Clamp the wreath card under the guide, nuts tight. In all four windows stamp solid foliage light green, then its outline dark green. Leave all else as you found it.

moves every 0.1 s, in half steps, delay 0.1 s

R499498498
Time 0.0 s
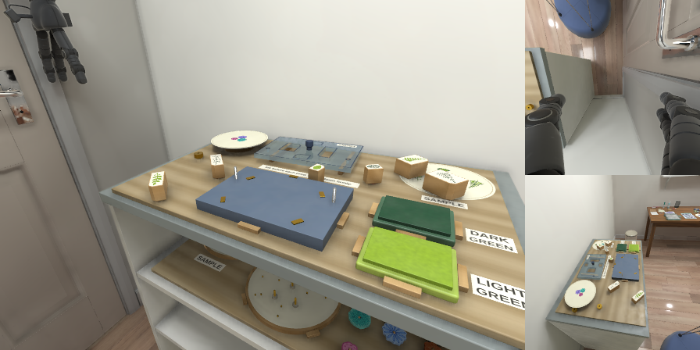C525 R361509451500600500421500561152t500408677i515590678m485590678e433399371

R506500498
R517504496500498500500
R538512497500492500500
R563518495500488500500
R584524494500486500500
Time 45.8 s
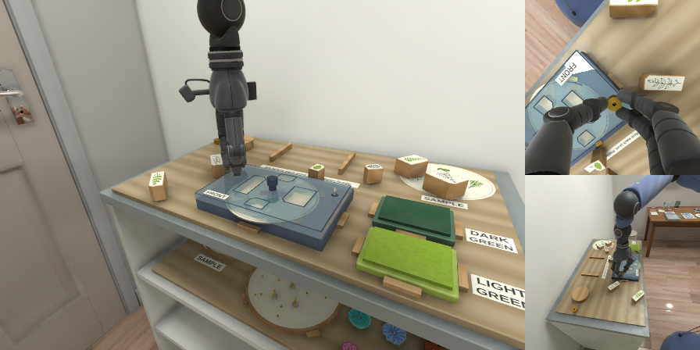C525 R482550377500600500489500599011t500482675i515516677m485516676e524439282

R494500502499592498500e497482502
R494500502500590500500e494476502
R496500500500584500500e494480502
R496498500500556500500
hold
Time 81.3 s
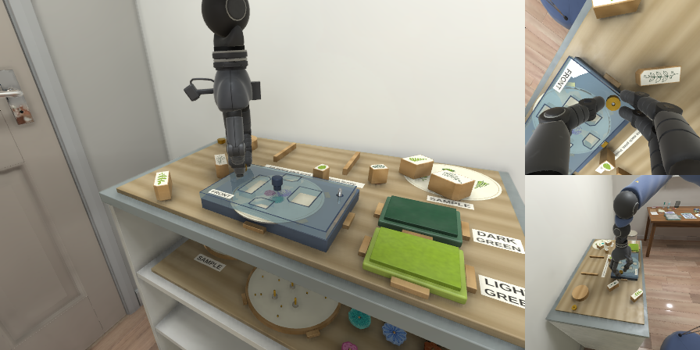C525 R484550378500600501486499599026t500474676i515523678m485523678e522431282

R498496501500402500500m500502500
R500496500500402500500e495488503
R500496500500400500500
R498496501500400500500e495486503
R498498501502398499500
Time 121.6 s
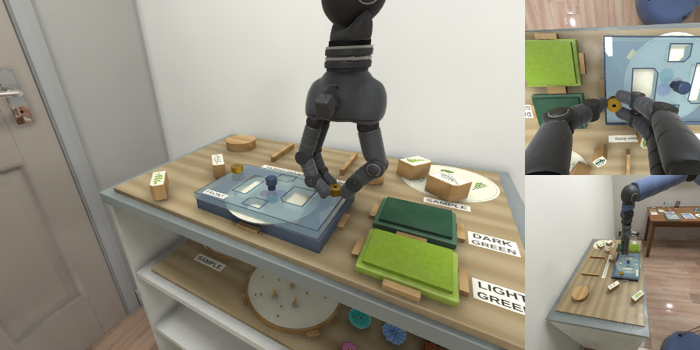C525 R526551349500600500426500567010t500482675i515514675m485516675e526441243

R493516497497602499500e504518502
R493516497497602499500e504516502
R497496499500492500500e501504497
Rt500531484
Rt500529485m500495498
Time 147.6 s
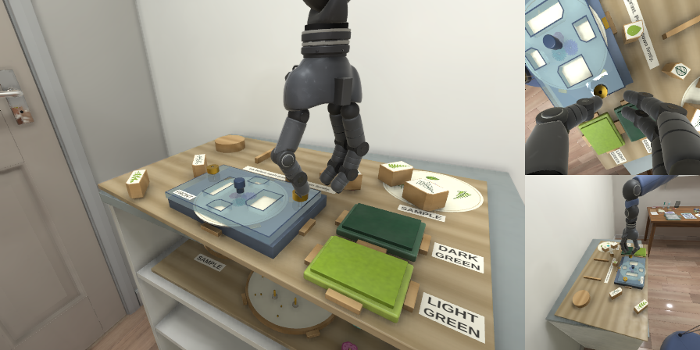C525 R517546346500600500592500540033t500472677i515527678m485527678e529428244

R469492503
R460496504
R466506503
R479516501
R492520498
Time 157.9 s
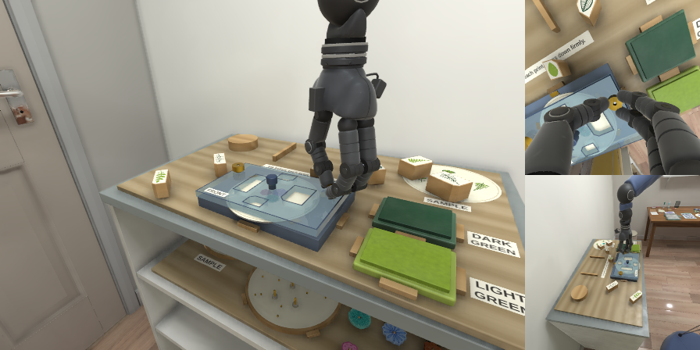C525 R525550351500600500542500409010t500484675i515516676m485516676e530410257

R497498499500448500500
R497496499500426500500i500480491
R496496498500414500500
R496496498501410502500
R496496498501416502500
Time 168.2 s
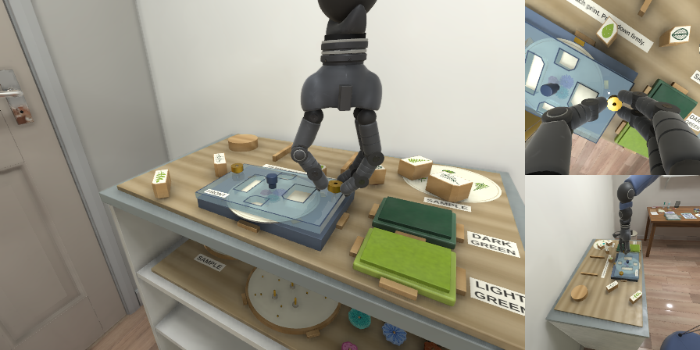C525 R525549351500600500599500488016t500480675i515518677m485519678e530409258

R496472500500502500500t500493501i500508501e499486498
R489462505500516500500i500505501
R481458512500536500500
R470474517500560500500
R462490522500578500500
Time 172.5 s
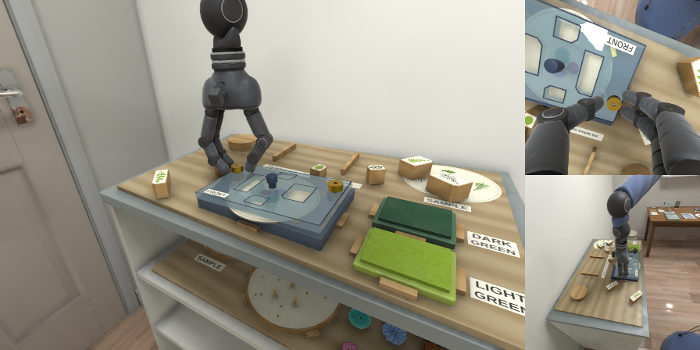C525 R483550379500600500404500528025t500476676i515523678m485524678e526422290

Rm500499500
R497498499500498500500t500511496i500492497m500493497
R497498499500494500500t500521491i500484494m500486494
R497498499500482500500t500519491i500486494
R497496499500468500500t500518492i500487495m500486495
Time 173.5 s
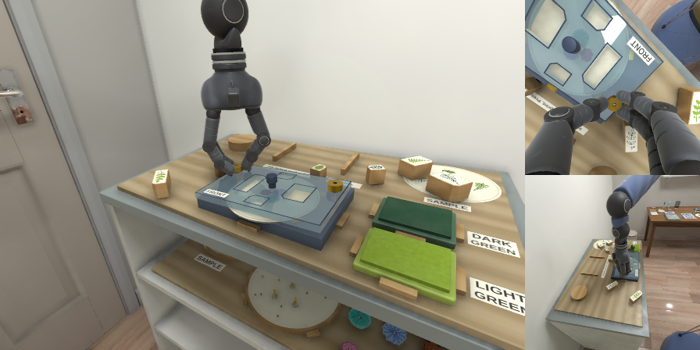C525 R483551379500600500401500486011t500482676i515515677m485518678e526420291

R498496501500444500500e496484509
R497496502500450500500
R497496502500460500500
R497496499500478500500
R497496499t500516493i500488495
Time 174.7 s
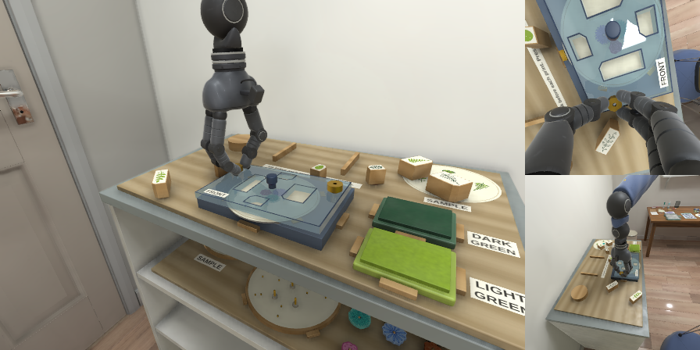C525 R483551379500600500419500442011t500483676i515515678m485518678e526417293

R498496497500554500500
R498496497500562500500t500518492i500486494m500485494
R496496498500562500500t500517493i500487495m500486495e503512493
R496496498500558500500
R496496498501544497500t500514494i500490496m500488496
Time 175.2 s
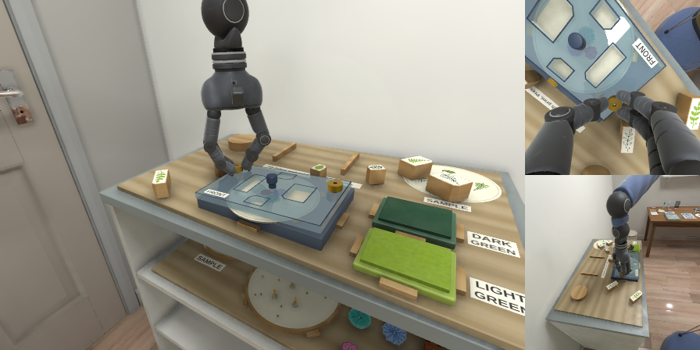C525 R483551379500600500401500488011t500483676i515515678m485518678e526420291

R496496498499532498500
R497496499500526500500
R497496499500524500500t500514494
R497496499500524500500t500516493i500489496m500487495
R497496499500524500500t500518492i500487495m500485494
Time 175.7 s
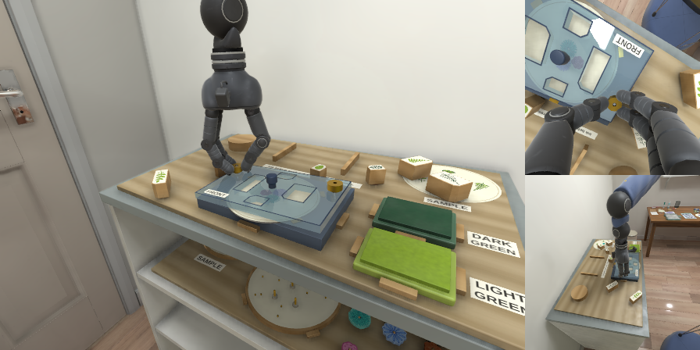C525 R483551379500600500401500516012t500482676i515515678m485518678e526422290

R496496498500524500500t500519491i500485494m500484493
R496496498499524498500e500502500
R496496498499524498500i500486494
R496496498500524500500
R496496498500524500500
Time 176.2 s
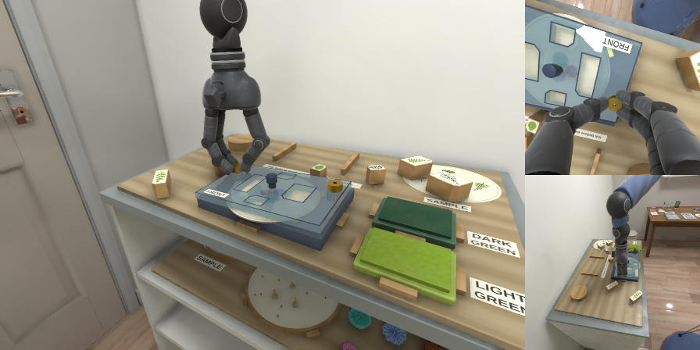C525 R483551378500600500407500537011t500483676i515515677m485518678e526423290

R496496498500524500500
R496496500500526500500t500520491i500486494m500482493
R496496500500524500500
R496496500502518499500
R494496499502514499500
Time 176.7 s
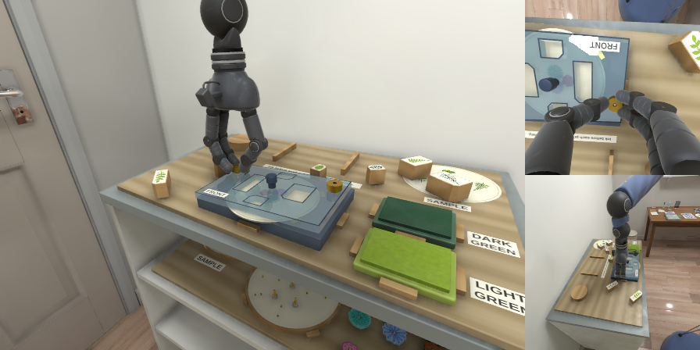C525 R483551378500600500417500555011t500483676i515514677m485519678e526424289

R497496499500496500500
Rt500521490i500488495m500480492
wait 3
Rt500512495i500493497m500489496
Rt500501500i500499500m500499500
Rt500499500i500501500m500501500
Rt500498500i500503500m500502500
R497498499t500497500i500504500m500503500
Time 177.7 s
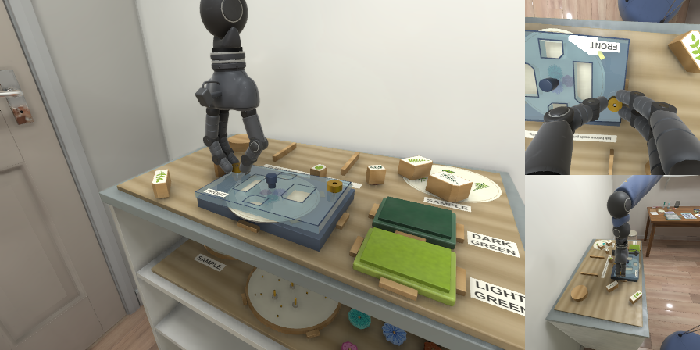C525 R483550378500600500416500554015t500481677i515515678m485521678e527425289

Rt500493500i500510500m500507500
Rt500492500i500511500m500507500
Rt500492500i500508500m500503500
Rt500494500
Rt500495500i500501500
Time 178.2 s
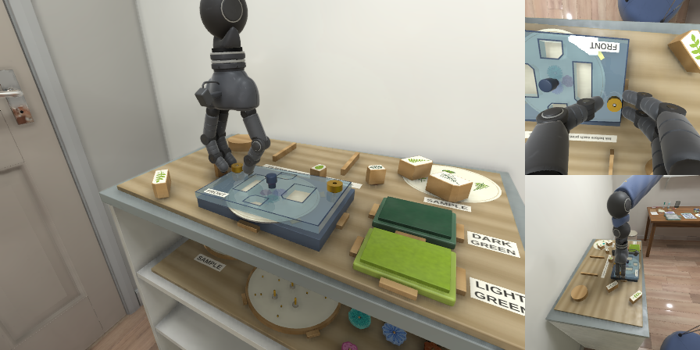C525 R483551378500600500416500554033t500472676i515526678m485527678e527425289

R498498501m500499500
R499496506
R500496507t500500501
Rt500502501
Rt500503501
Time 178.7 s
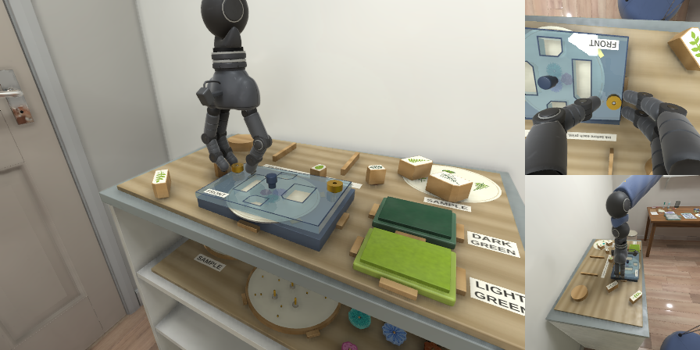C525 R483550379500600500416500554035t500469677i515526678m485526678e526425289

Rt500504500
hold
R498498501
hold
hold
hold
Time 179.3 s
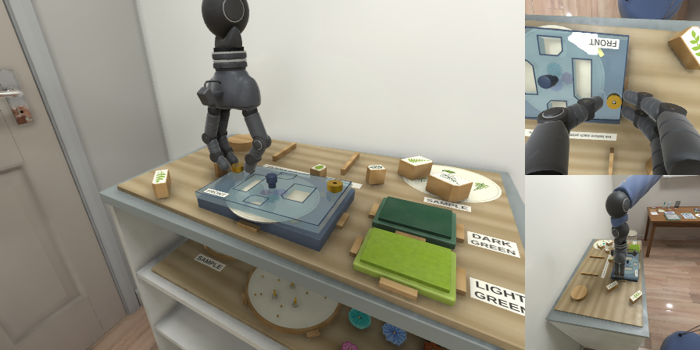C525 R483550380500600500416500554031t500473677i515526678m485526678e526425289

Rt500506500i500496501m500495500
hold
Rt500505500i500496500m500494500
R496498500t500505500i500494500m500494500
Rt500505500i500494500m500494500
R497498499500502500500t500501500i500495500m500494500
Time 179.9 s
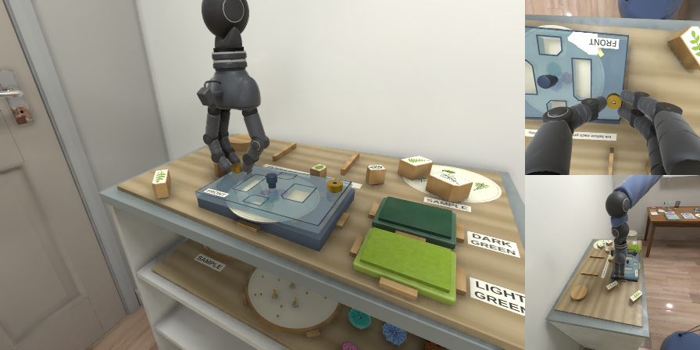C525 R483550380500600500416500554017t500480677i515520679m485518678e526425290

R497498499500508500500i500500499m500494500
R497498499500516500500i500500499m500494500
R497498499500522500500t500512496i500490497m500493497
R496498498500524500500t500523490i500482494m500486493
R496498498500524500500t500525489i500481493m500485492
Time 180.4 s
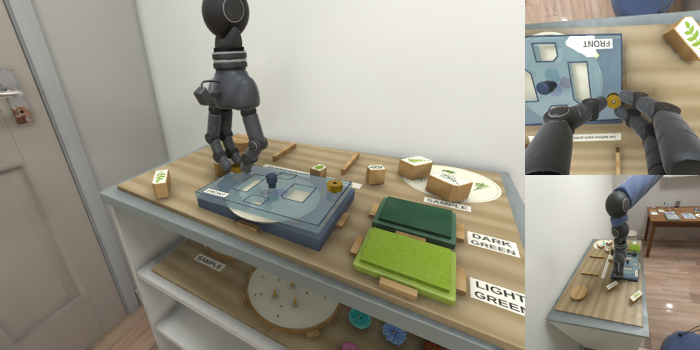C525 R483550380500600500423500564013t500481677i515519678m485513678e526425289

R496496498500522500500t500526487i500478491m500486493
R494496499500516500500t500528486i500475490m500487494
Rt500530484i500473488m500485493
hold
hold
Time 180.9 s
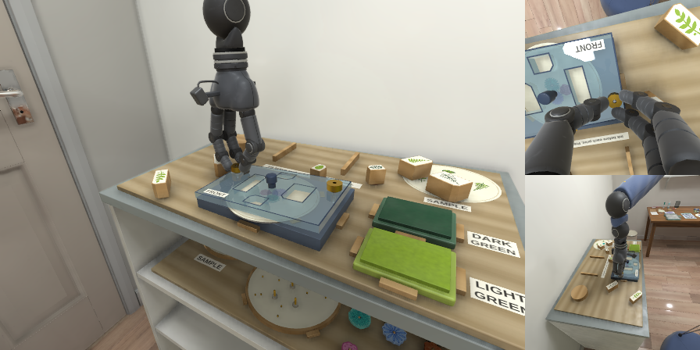C525 R484551379499600500432499574009t500483676i515519678m485509676e527427288

R494496499499506498500i500472488m500486494e499498506
R494496499499512498500e499498506
R494496499500518500500
R494496499500520500500
R494496499500518500500
hold
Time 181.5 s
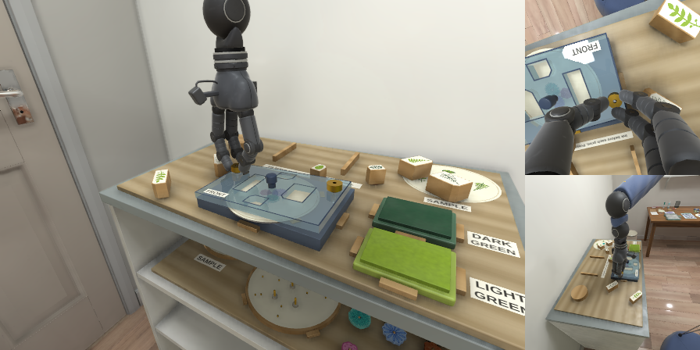C525 R484550379500600500440500580009t500483676i515520678m485509676e527427288

hold
R493496500500504500500
R493496500500512500500
R493496500500520500500
R494496499499526498500
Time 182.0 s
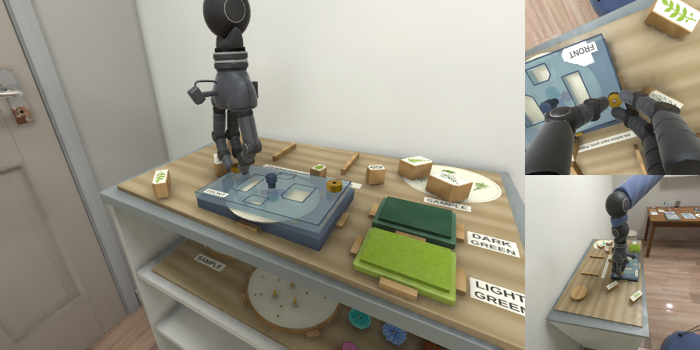C525 R484551379500600500445500584009t500483676i515520678m485509676e527427288

R494496499499526498500
R494496499500518500500
hold
R496498500
hold
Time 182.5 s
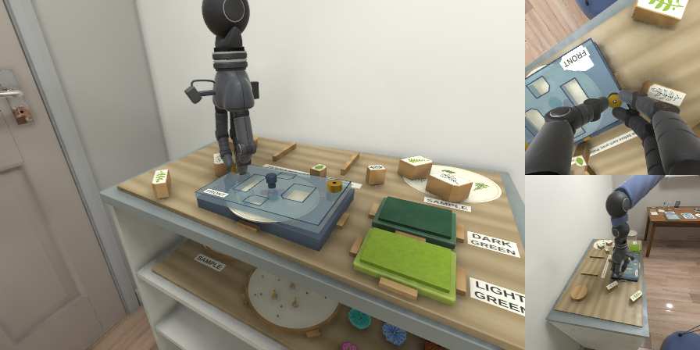C525 R483550379500600500459500591009t500483676i515519678m485510677e527428288

Rt500524488i500478490m500488494
Rt500509496i500491497m500495498
Rt500499500i500501500m500501500
Rt500498500i500502500m500501500
Rt500498500i500503500m500503500
Rt500497500i500504500m500504500
Rt500492500i500507500m500514501
Rt500491500m500515501
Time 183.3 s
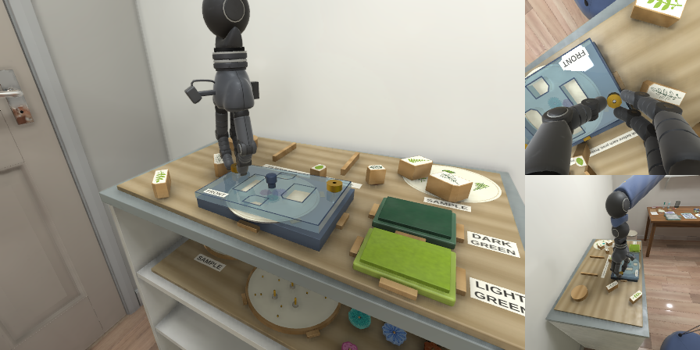C525 R483550379500600500459500591017t500479676i515523679m485514677e527428288

Rt500495500i500502499
Rm500504500
hold
Ri500499500m500498500
Rt500501500
R492496498
R489496498
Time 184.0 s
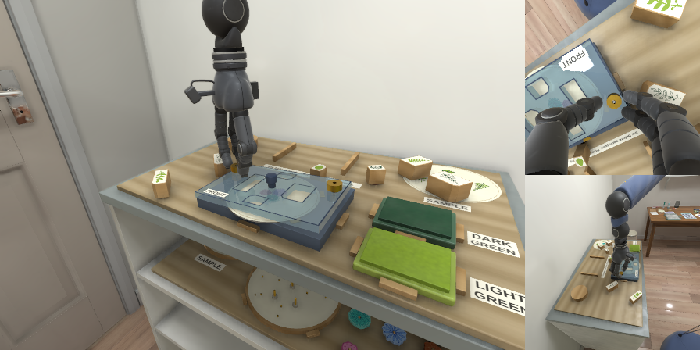C525 R483550379500600500459500591032t500472676i515526678m485526677e527428288

hold
R494498499
hold
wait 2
Rt500507500i500493500m500494500
R498498497t500511500i500489500m500489500
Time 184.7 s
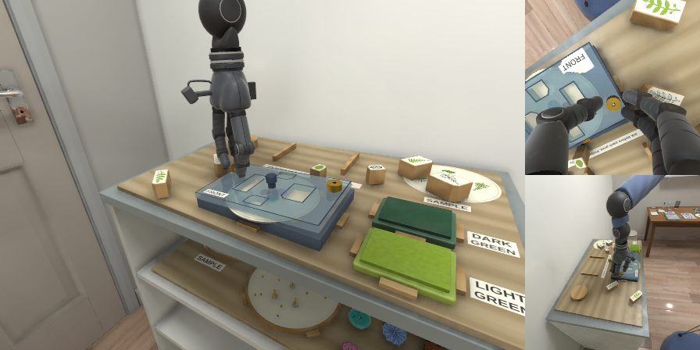C525 R482550379500600500459500591030t500473676i515526678m485526677e526428288

Rt500510500i500489500m500489500
Rt500506498i500495499m500496499
R497498499500498500500t500515493i500490495m500488495
Rt500525487i500483492m500480491
R497498499500490500500t500522489i500485493m500482492e499494503
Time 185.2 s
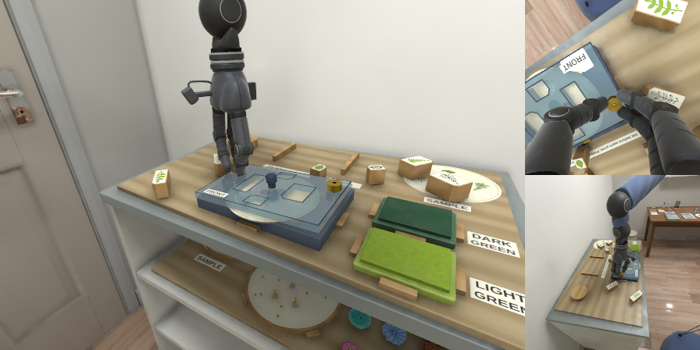C525 R482551378500600500458500591012t500482676i515515677m485519677e527429288

R497496499500476500500t500518492i500488496m500484494
R498496501500460500500t500519492i500487495
R498496501500446500500m500483494
R498496501500434500500
R498496501500422500500e498484508
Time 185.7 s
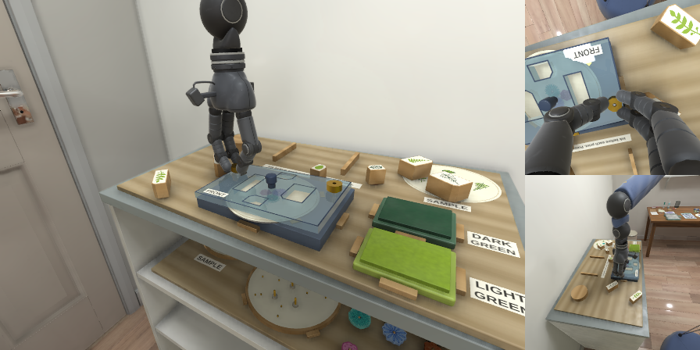C525 R482551378499600500432500573011t500483675i515515677m485518677e527427288

R498496501500414500500m500484494
R498496504502408499500t500520491m500483493
R497496502502406499500t500523489i500485494m500481492e500484504
R497496502501408502500t500525487i500483493m500480491
R497496502500428500500t500526487m500479491
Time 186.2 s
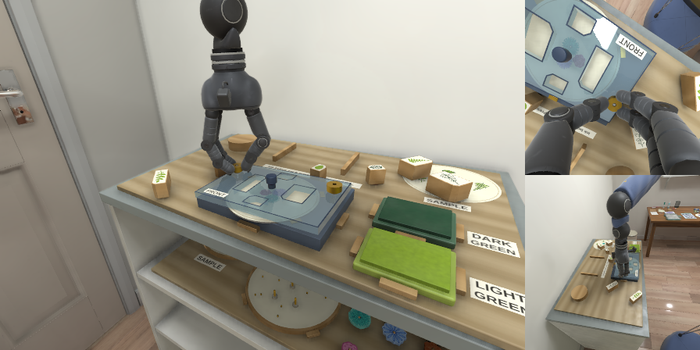C525 R483551379500600500400500502011t500483676i515515677m485518677e526422290

R497496502500462500500
R496496500500488500500
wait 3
R496494500t500514494i500491497m500488496
Rt500501500i500499500m500499500
R496494500t500499500i500501500m500501500
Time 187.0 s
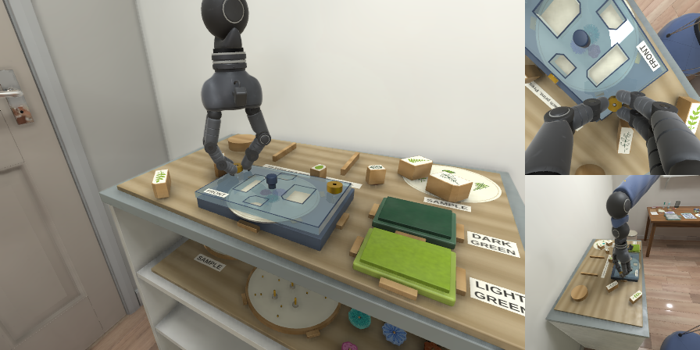C525 R483551379500600500403500477011t500483675i515515677m485518677e526421291

R496494500t500498500i500502500m500502500
R496494500t500497499i500504499m500503499
R497492499t500494500i500509500m500507500
R497482499t500492500i500510500
R499472498500498500500t500494501i500507501
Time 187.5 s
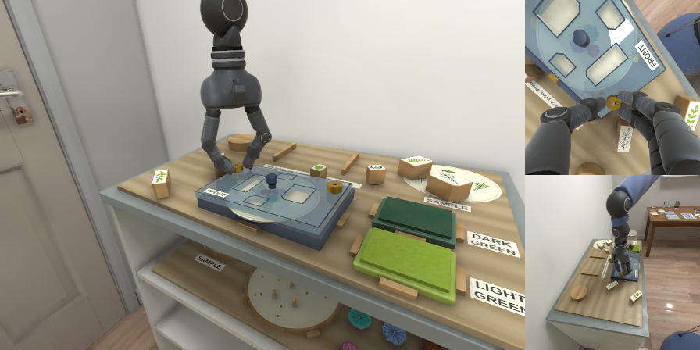C525 R483550379500600500403500477021t500477676i515519677m485522677e526420291

R504458495500486500500
R514452489500468500500m500501500
R529462482500444500500
R536482475500426500500e506478465
R541494471500416500500e507478462
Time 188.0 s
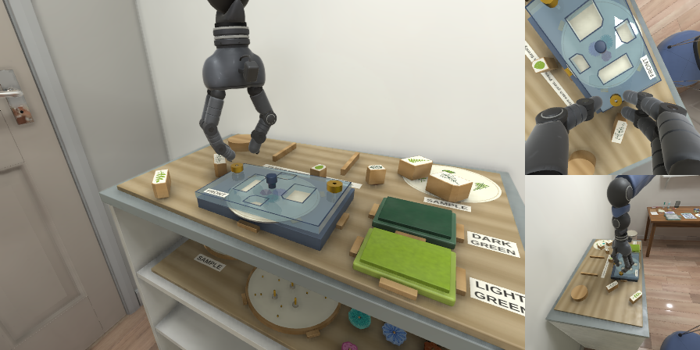C525 R486541377500600500410500456032t500471677i515526678m485526678e527415286

R543498470500412500500e505484466
R543498470499412498500e507484462
R543498470500412500500e505486463
R543496470500412500500e506486461
R543498468500412500500e504488462
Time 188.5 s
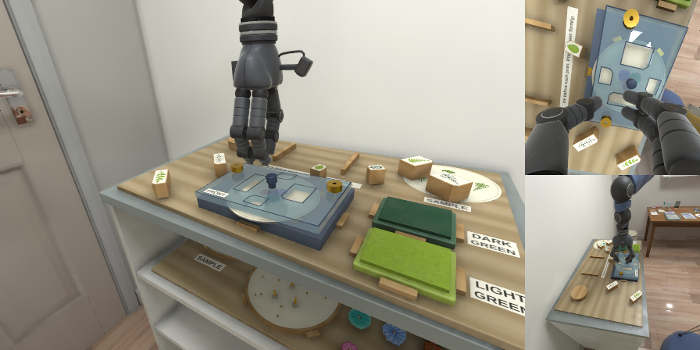C525 R498541369500600500467500406032t500471677i515526678m485526678e528409277

R542498469502412499500e502488466
R543498470502412499500e502488466
R543496470500412500500
R543496470500412500500
R543498470500410500500
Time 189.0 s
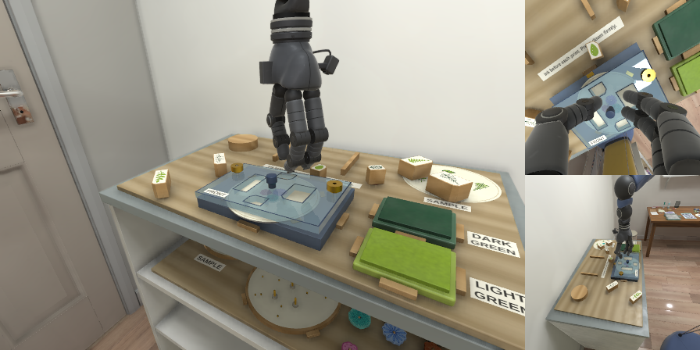C525 R509541361500600500545500410032t500471677i515526678m485526678e529405267

R543498470500412500500
R539496472500416500500e503512465
R538498474501422497500
R533502477501434497500
R524502482500446500500
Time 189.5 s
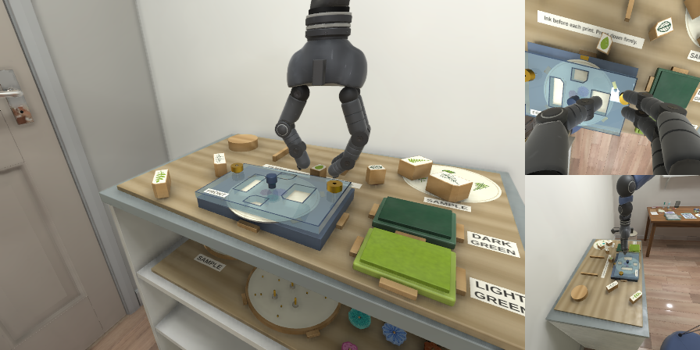C525 R521541354500600500594500467032t500471677i515526678m485526678e529405258

R514506489500466500500
R504510495500484500500
R499508498
hold
hold
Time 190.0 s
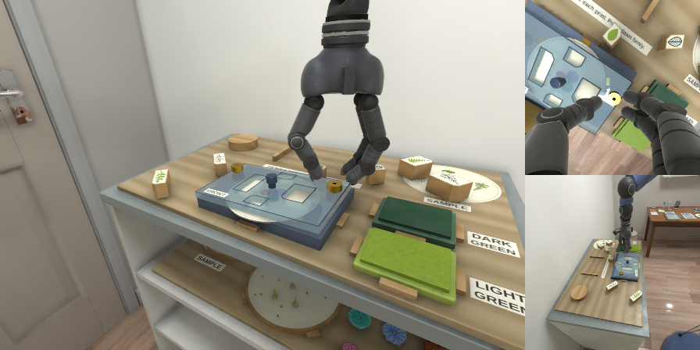C525 R525544351500600500600500494032t500471677i515526678m485526678e529406256

hold
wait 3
R497508499
R497518499
R496520498
R496516498
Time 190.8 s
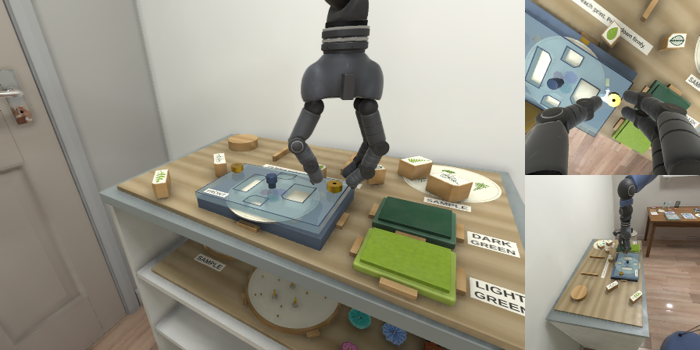C525 R525546351500600500600500493032t500471677i515526678m485526678e529407257

R496508498
hold
hold
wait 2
Rt500509500i500493500m500492500
Rt500512500i500489500m500489500
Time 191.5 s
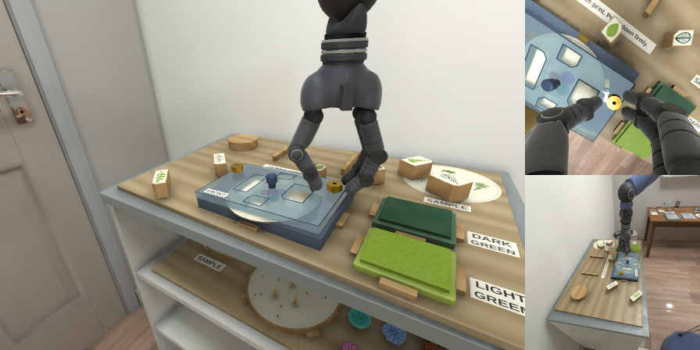C525 R525549351500600500600500493032t500471677i515526678m485526678e530408257

Rt500502499i500500501m500500501
Rt500508497i500493498m500494498
Rt500518492i500486495m500486495
Rt500527488i500478492m500478492
Rt500520491i500483493m500484494
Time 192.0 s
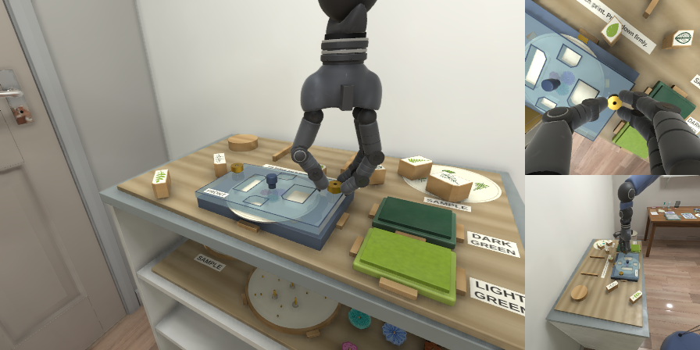C525 R525549351500600500600500493013t500483675i515518677m485517677e530408257

Ri500484494m500486495
Rt500514495i500486495
Rt500512495
R497504499i500487495m500488495
R496510498t500511495i500489495m500489495
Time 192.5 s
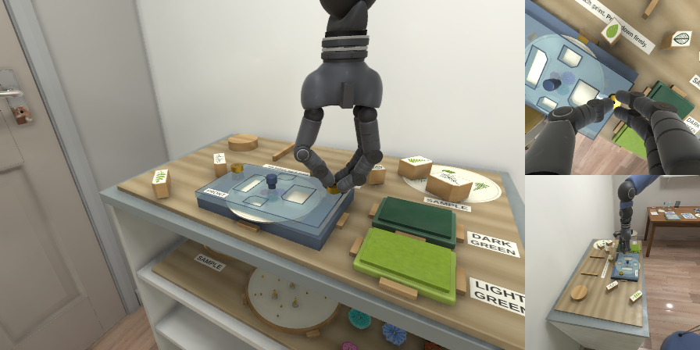C525 R525548351500600500600500493000t500491673i515514676m485513676e530408257

R494514499t500508496i500491496m500491496
R494516499t500507497i500492497m500493497
R496518498t500505498i500493498m500493498
hold
hold
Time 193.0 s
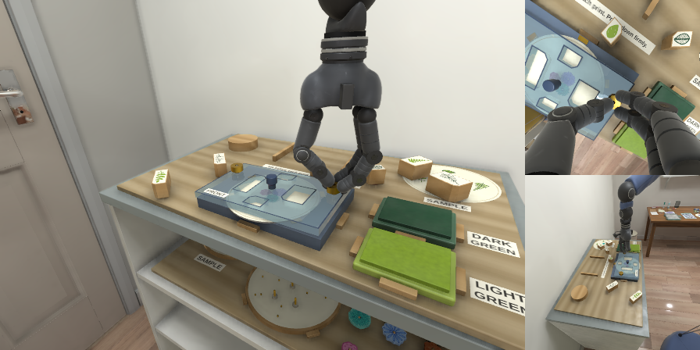C525 R525548351500600500600500493001t500491672i515514676m485514676e530408257

hold
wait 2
R496516498499506498500
R496516498499518498500
R496518498500534500500
R496518498500552500500e501516502
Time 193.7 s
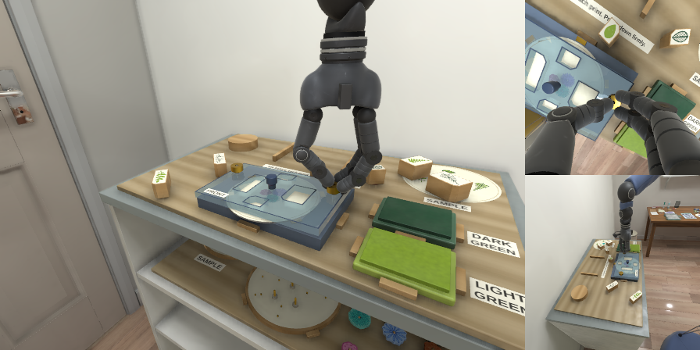C525 R525548351500600500599500488001t500490672i515513676m485514676e530409258

R496516498500570500500
R497518499500584500500
R498518497500596500500
R498518497499600498500e501528497
R498518497499602498500e501526497
